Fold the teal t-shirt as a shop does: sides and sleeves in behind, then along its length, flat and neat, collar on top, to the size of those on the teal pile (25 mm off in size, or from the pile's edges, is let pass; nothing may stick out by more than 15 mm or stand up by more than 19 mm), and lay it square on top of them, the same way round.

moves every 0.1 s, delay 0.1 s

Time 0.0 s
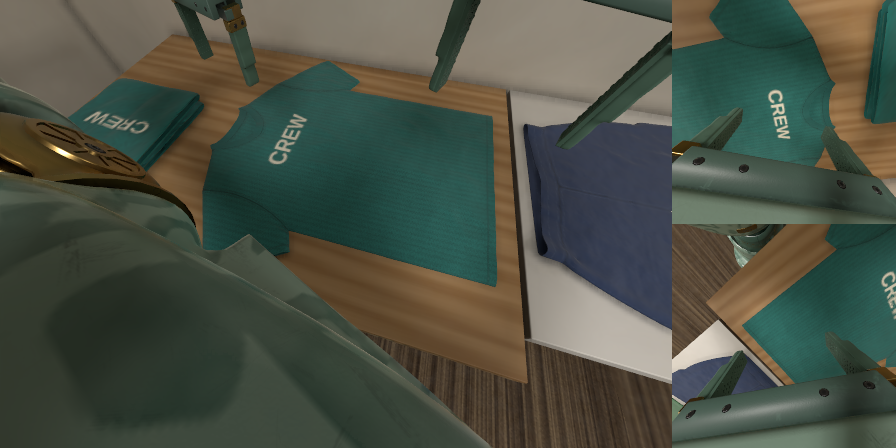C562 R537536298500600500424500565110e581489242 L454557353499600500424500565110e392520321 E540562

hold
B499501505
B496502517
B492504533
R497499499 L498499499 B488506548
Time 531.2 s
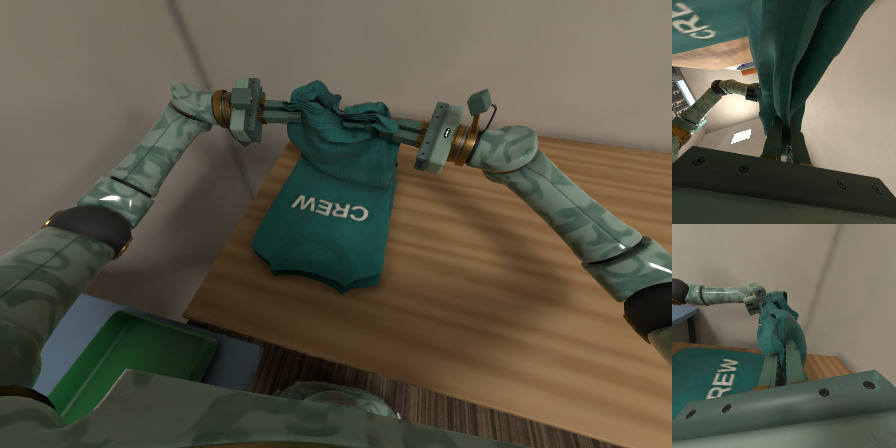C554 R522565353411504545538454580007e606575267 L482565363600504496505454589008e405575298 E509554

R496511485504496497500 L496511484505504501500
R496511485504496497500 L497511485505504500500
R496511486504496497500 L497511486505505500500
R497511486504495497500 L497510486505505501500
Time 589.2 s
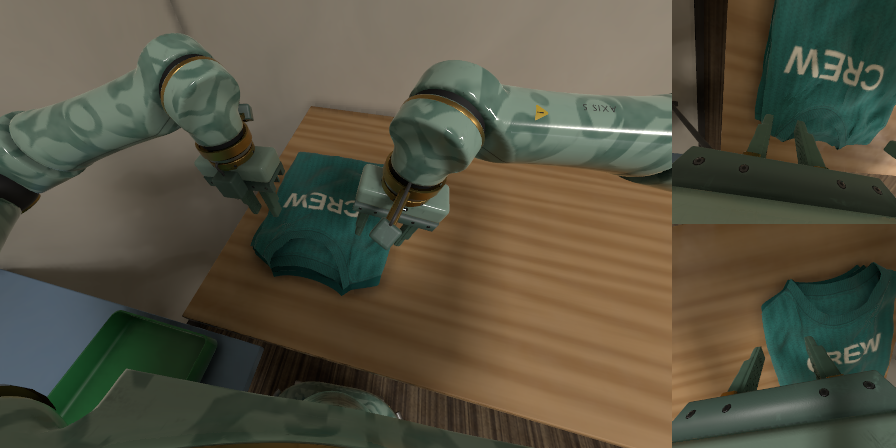C554 R519583305488599509404487525057e594534288 L467585320512599502596489475030e393549301 E509554

R516483511499500505500 L496486524498500496500
R516483511500500505500 L497486524498501496500
R516483510500500505500 L497486523498501496500
R516483510500499506500 L496486523498500496500
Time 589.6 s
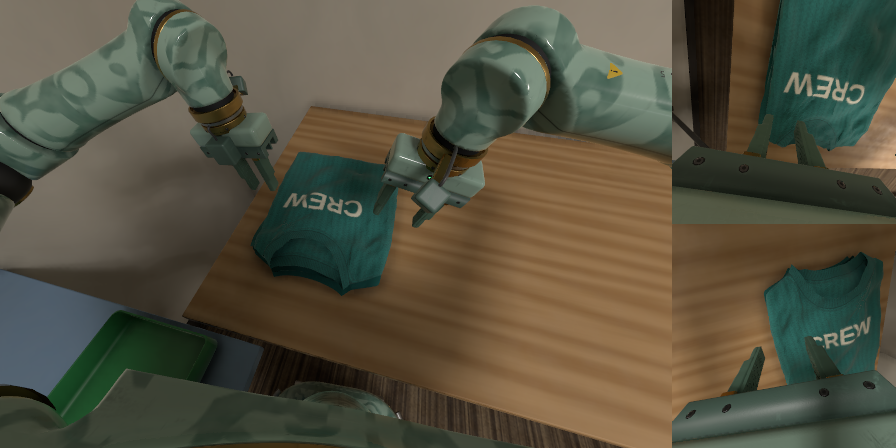C554 R526576309480598508405479524057e603533283 L465579330518598498595482474030e393546301 E509554

R516484511500499506500 L496486523497500496500
R516484510500500505500 L496486523497500496500
R515484510500500505500 L497487522498500496500
R513486509500500505500 L497488519499500496500
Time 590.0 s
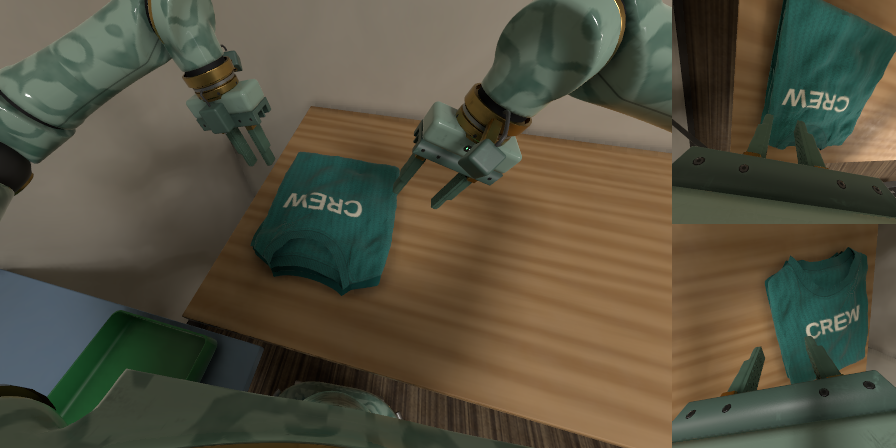C554 R533569314472596508407471524057e609532278 L464574340524597494594475475030e394543303 E509554

R510489506500500503500 L498491514
R506492504500500502500 L499494510499500499500
R503496502 L499496505
hold
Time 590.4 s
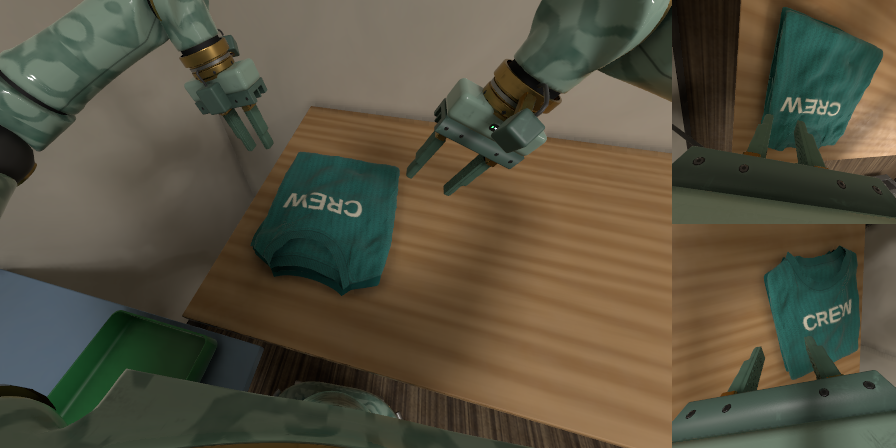C554 R536565317467594508409466524057e613532275 L463570346527596492593472476030e397541304 E509554

hold
R500499499
L500500499501500500503
R497501501500500499500 L502502498
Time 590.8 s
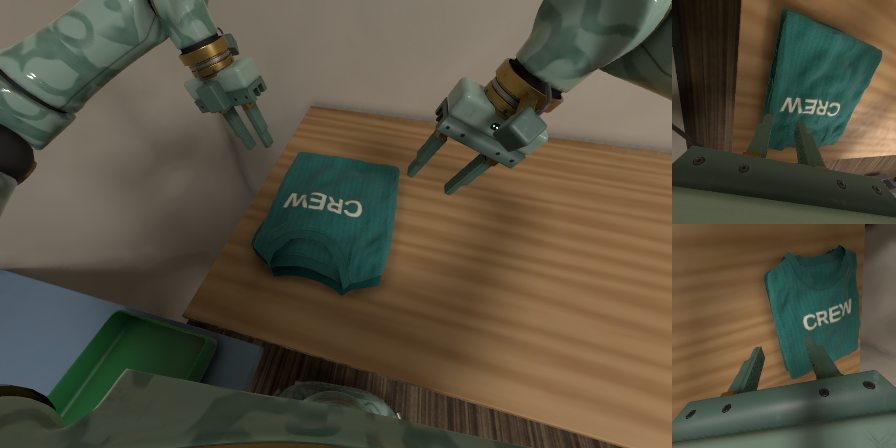C554 R537565317467594508409467524057e613532275 L463570346527596492593472476030e397540305 E509554

R493504504500500498500 L505503497501500501500
R489507507500500497500 L509505495501500502500
R486508509500500496500 L513508493502500503506
R483511510501500495500 L515511491503500504500e509508505
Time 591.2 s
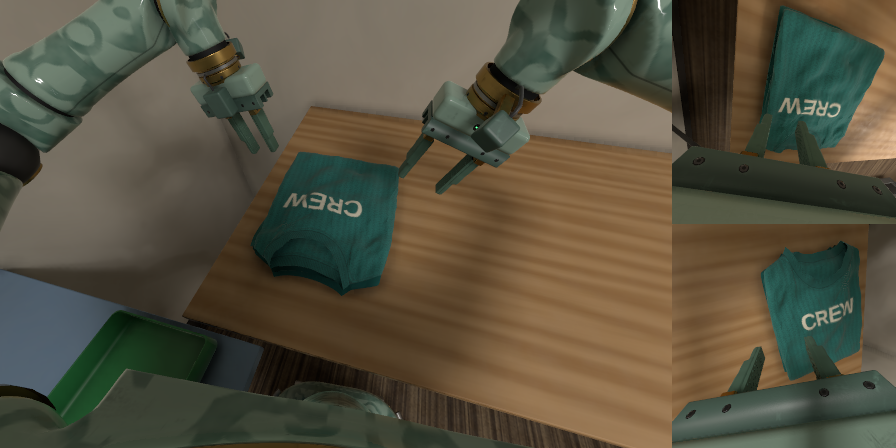C554 R533567319471595508408470524057e610531277 L466572345525597494593474475040e398541305 E509554

R482514512501501494500 L516512491503500505503
R482516512500501494500 L516514492503499505500
R483516511500500494497 L515514492503499504504
R485517509501500494497 L513515492503500504500
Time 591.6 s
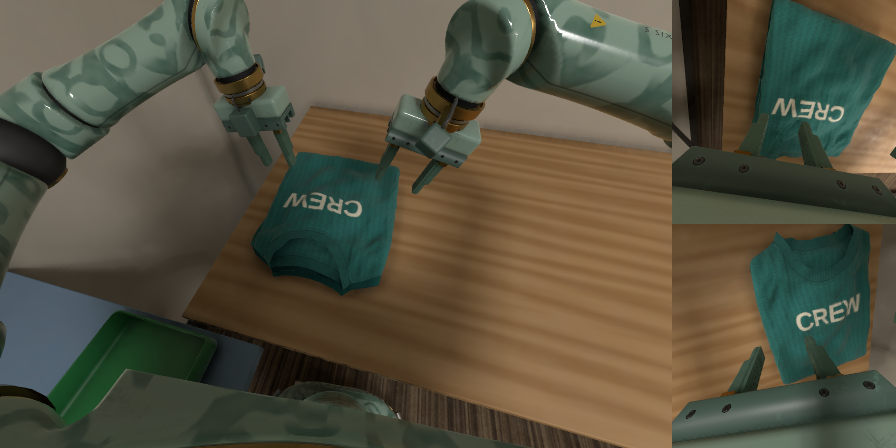C554 R526574324479598508406478524057e600531284 L473578341518598498595482475047e402544307 E509554

R487517508501500494500 L510515494504500505503
R489518508501500494497 L509516495504500505500
R491518506501500494500 L507516496503500505504
R494519504501501494500e484507507 L504517497503500505500
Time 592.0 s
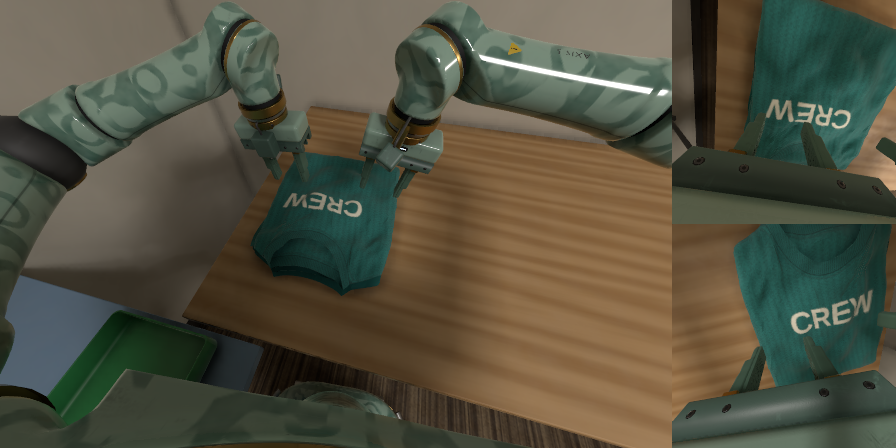C554 R520582328489599508404487524054e591531290 L477585339511599504596490474054e406546309 E509554

R496519503501501494500e486508506 L502517499503500504500
R498520502500500495500 L501517499502500502500
R499521501500500496500 L500518499
R500521500 L500519500
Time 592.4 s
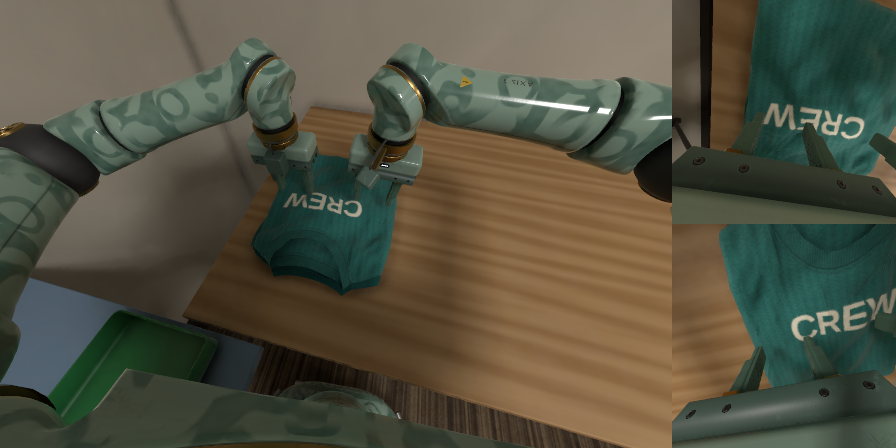C554 R519591330497600508403495525054e585534292 L478593338506600507596496474054e408549309 E509554

R500521499 L500520500
R500521499 L500518499
R500518500 L500515500
R500513499 L500511500
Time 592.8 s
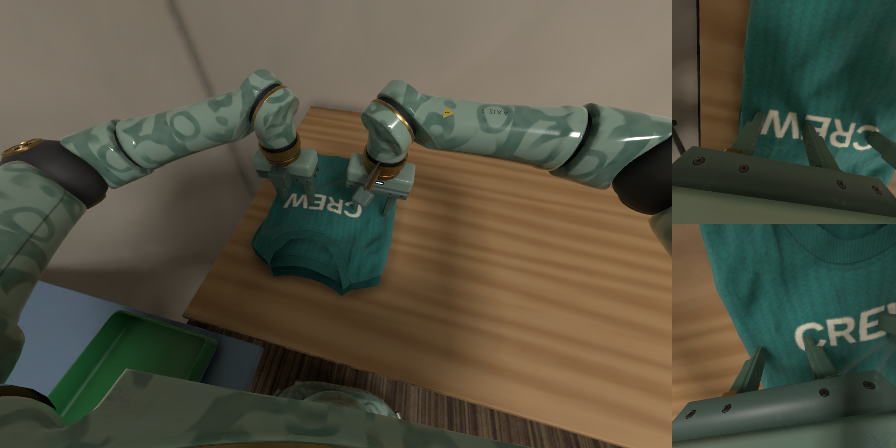C554 R519600330498600509403496525054e584539293 L478601338506600507596496474054e407554308 E509554

R500509499 L500508499
L500504499
hold
hold
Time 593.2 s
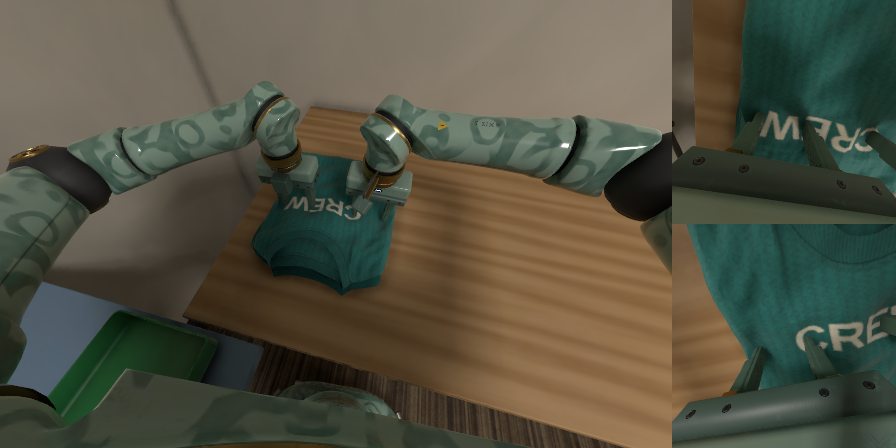C554 R519603330498600509403496525054e584541293 L478604338507600507596495474053e407556308 E509554

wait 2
R500501500 L500501500
R500502500
L500501499
L500502499
R500501500
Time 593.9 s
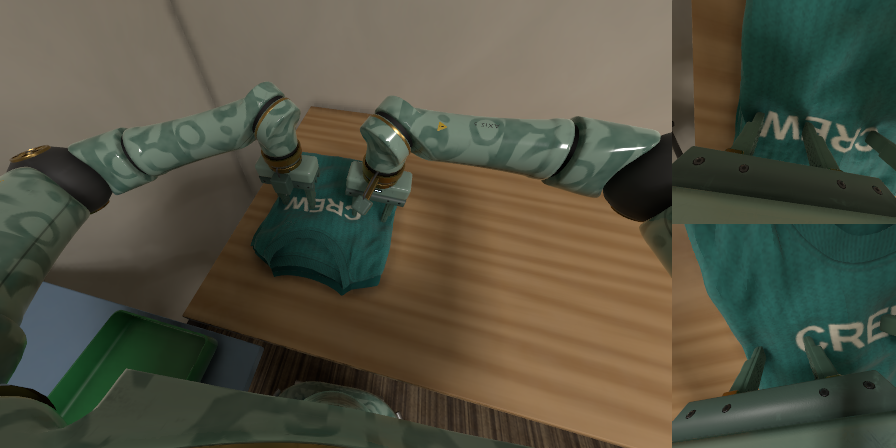C554 R519604330498600509403496525054e584542293 L478604338507600507596495474053e407556308 E509554

R500502500 L500501500
L500501500
L500502500
R500501499
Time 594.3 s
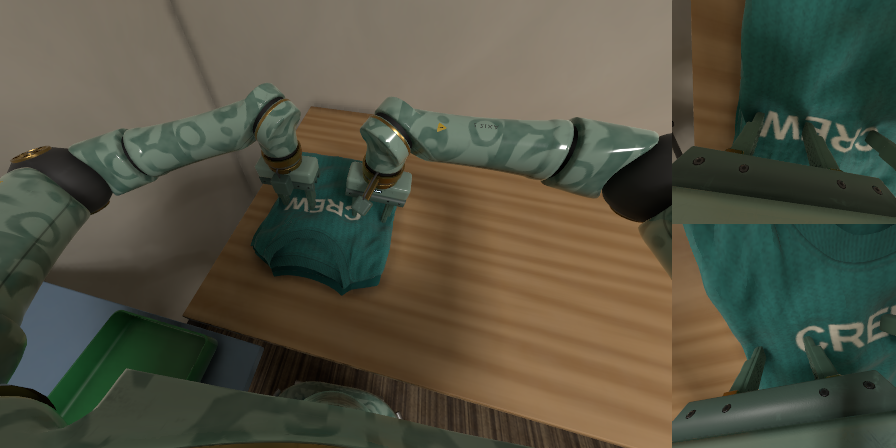C554 R519604330498600509403496525054e584542293 L478604338507600507596495474053e407556308 E509554

hold
R500501500
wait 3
R500498500 L500497500
R500495500 L500494500500499501500
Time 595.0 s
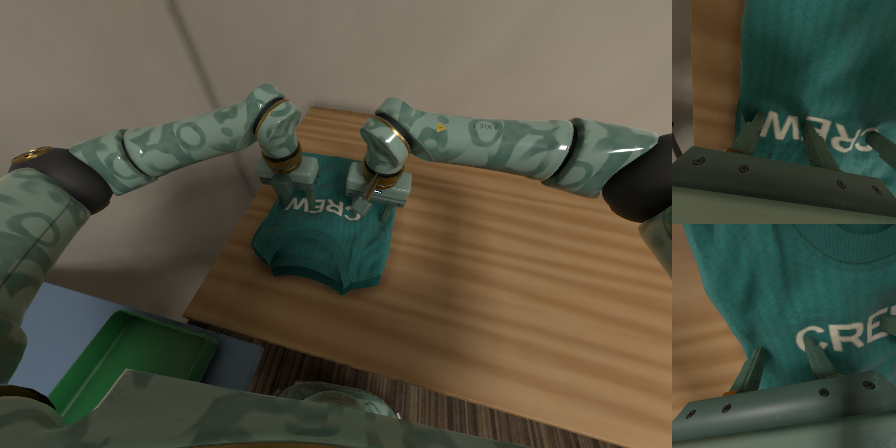C554 R519604330498600509403496525054e584542293 L478605338507600507596495474053e408556308 E509554

R500491499 L500489500
R500488499 L500485499
R500485500 L500482499
R500484500 L500482499500500500497
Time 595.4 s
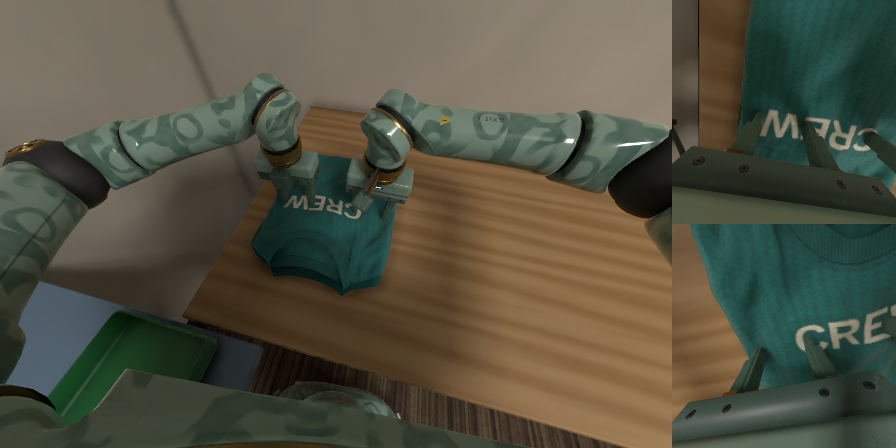C554 R519601330498600509403496525054e584540293 L478600338506600507597496475054e408554308 E509554

R500485500 L500484499
R500488500500500499495 L499488497500500500496
R499490503 L497491491
R498492507501500500495 L495493485500500500495
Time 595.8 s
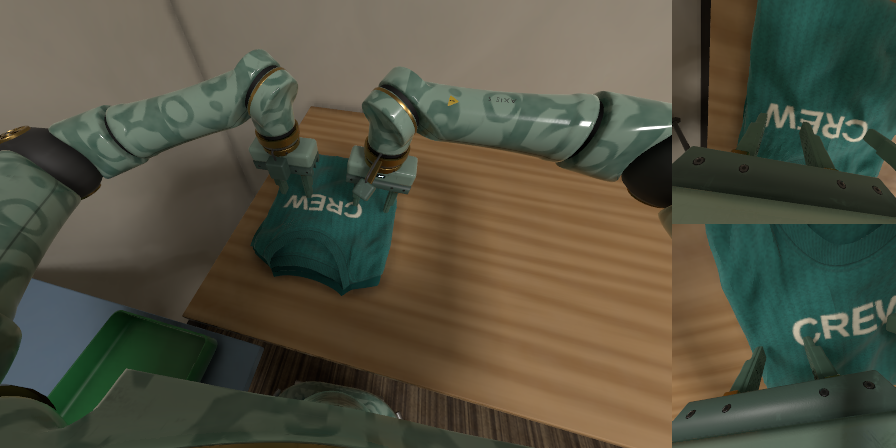C554 R519595330498600509403496525049e584536293 L478594338506600507597496475046e408550309 E509554

R498493513 L494495480
R497494518501500500494 L493496476500500501494
R497496520 L493497475
R497497519501500500496 L493498475499500500495
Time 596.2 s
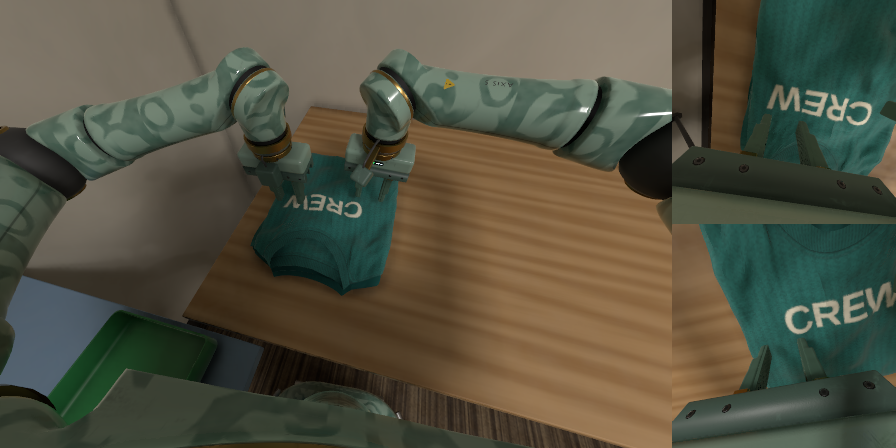C554 R518592335498600510403496525038e581534294 L475592330505600507597497475035e403549307 E509554

R497499519 L494500474
R496501520501500499495 L495501474500500500495
R496502520502500499500 L495502474
R496503519502500500495 L495502474500500500495
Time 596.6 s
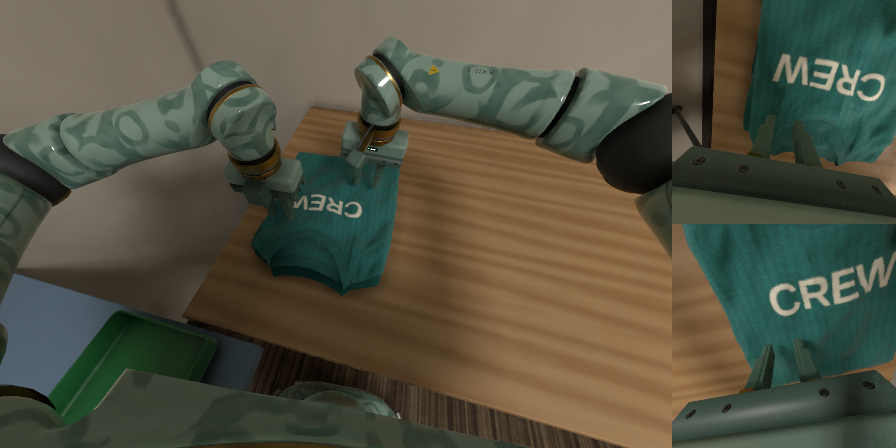C554 R517591344499599510403496525029e575533295 L473591319505600507597497475025e399550305 E509554

R497504515 L496503477
R498506511501500500500 L497505481
R499508506 L499507488
R499510502 L500508494
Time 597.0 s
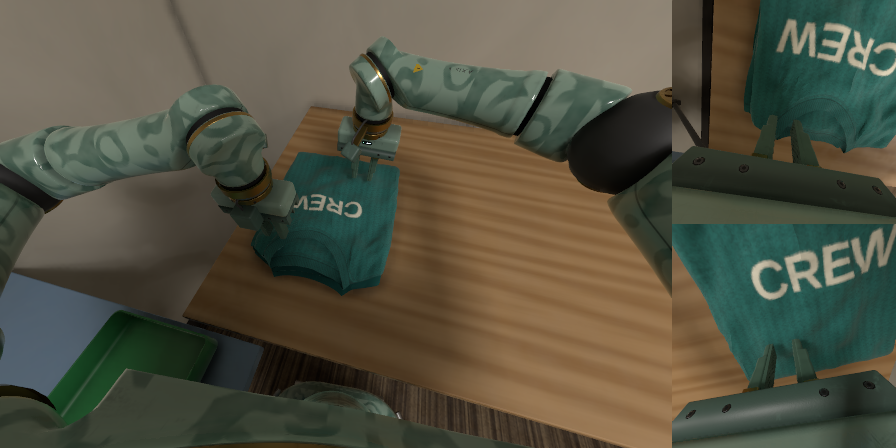C554 R516593351499599512403496525024e570535297 L471593310506600508597496475020e397552303 E509554

R500512500 L500512498
R500514499 L500516499499500500497
R500514499 L500517500
R500512499 L500515500
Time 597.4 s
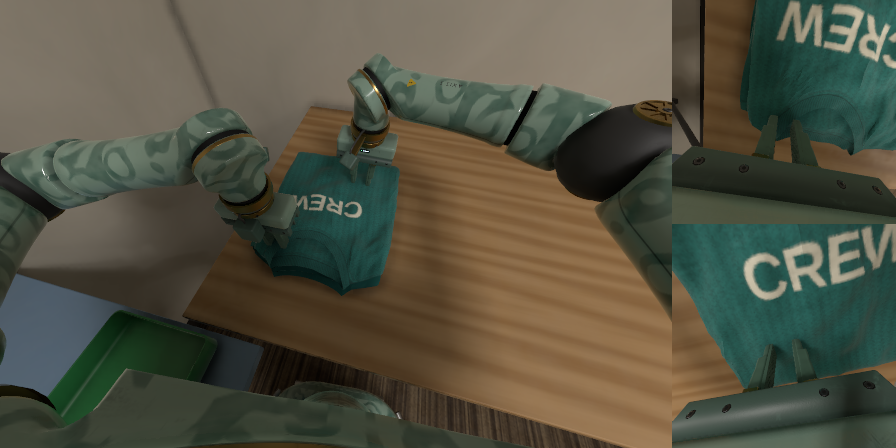C554 R515599351499599512403496525024e569538297 L471598308506600507597496475017e397555302 E509554

R500509499 L500511500
R500507499e500509500 L500509500
R500504500 L500505500
hold
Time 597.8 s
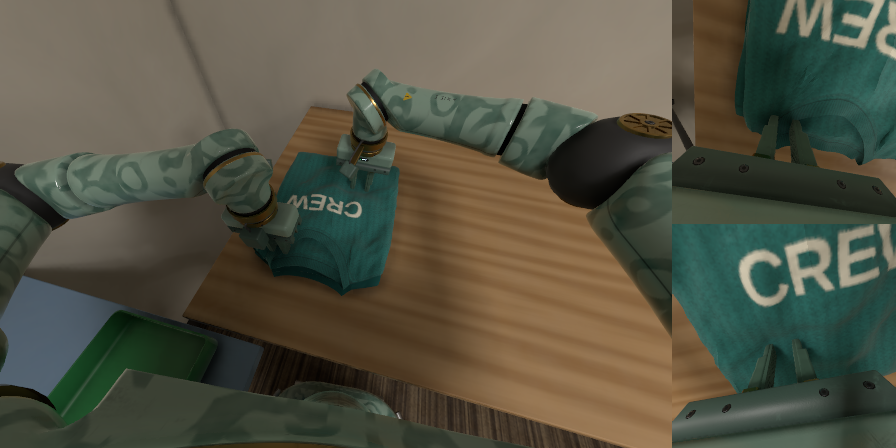C554 R515603351499599512403496525024e569541297 L471604309506600507597496475017e396557301 E509554

hold
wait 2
R500501500
L500501499
R500502500 L500502500
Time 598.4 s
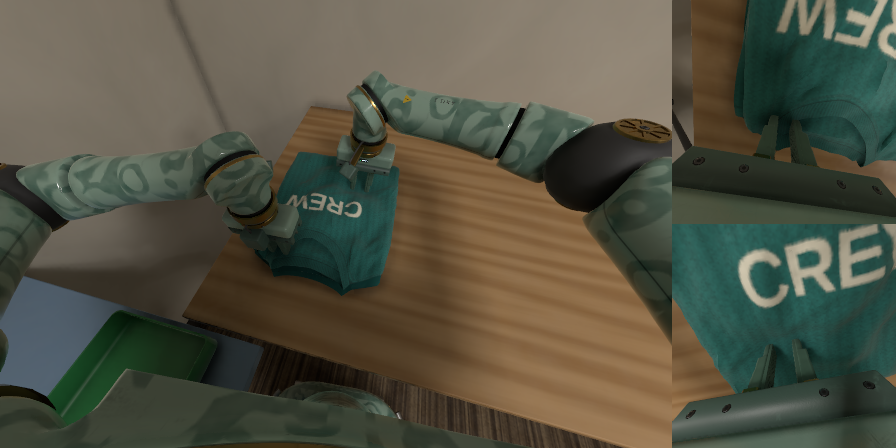C554 R515603351499599512403496525024e569542297 L471604308506600507597496475017e396558301 E509554

hold
hold
R500501499 L500501499
hold
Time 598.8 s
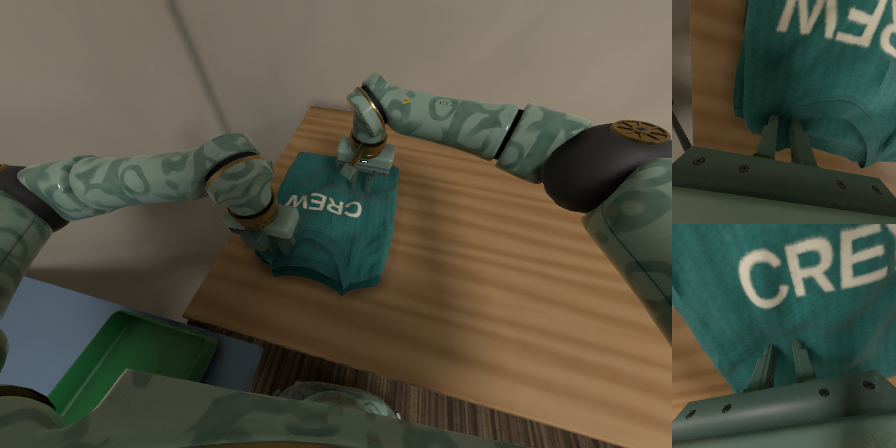C554 R515604352499599512403496525024e569542297 L471605309506600507597496475017e396558301 E509554

R500502500 L500501500
L500501500
hold
hold
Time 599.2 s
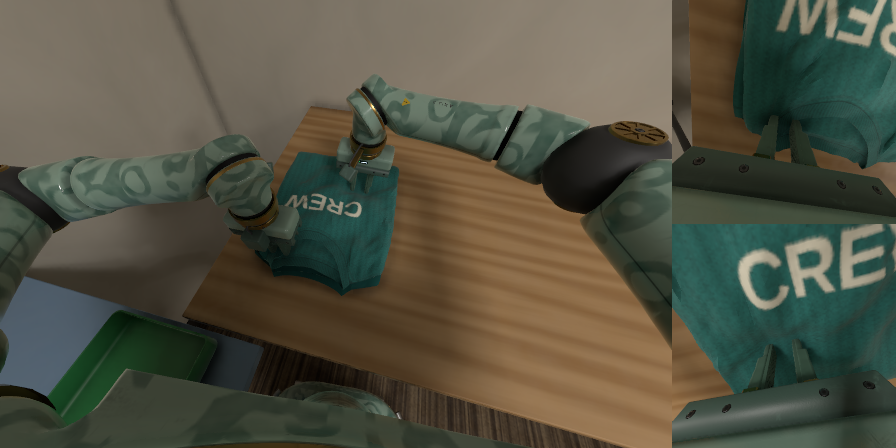C554 R515605352499599512403496525024e569542297 L471605309506600507597496475017e396558301 E509554

hold
R501495500 L500495500
R501489500 L500490500
R500483499 L500484499
